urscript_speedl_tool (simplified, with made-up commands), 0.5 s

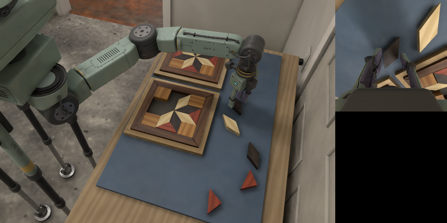R 261 828 691, 0 100 0, -80 0 -60, 47. Base. Camera 878, 0 79 61, 100 0 0

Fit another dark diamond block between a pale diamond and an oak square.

speedl(in_tool([-0.001, 0.000, 0.010, 0.00, 0.00, 0.00]), a=5)
rq_move(182)
set_base([0.000, 0.000, 0.000])
